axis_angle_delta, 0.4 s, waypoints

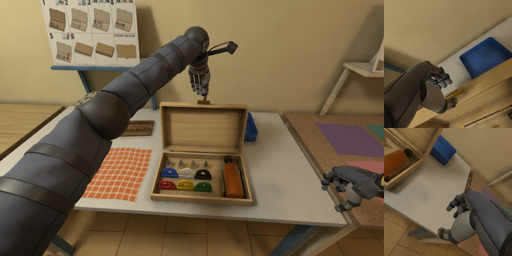R 383 -371 152, -1 0 -100, 100 0 -1, 27, tips 15 18 124, 15 76 125, 6 44 75, -10 40 66, -22 39 59. L 723 -33 280, -9 -9 -99, -100 4 9, 30, tips 15 -24 125, 21 -70 125, 4 -69 125, -12 -70 121, -27 -72 109. Base. Head 1 38. Camera 136 2 574, 79 2 -62, 3 -100 0

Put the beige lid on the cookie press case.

right position: 0.0 0.0 0.0; gripper: 2.7; thumb: 0.0 0.0 0.0; index: 0.0 -0.1 0.0; middle: 0.0 0.0 0.0; ring: 0.0 0.0 0.0; little: 0.0 0.0 0.0
left position: -0.3 -0.2 -2.4; rotation: -0.70 -0.01 0.72 0.7; gripper: 3.0; thumb: 0.0 0.0 0.0; index: 0.0 0.0 -0.1; middle: 0.0 0.0 0.0; ring: 0.0 0.0 0.0; little: 0.0 0.0 0.0
base: 0.0 0.0 0.0
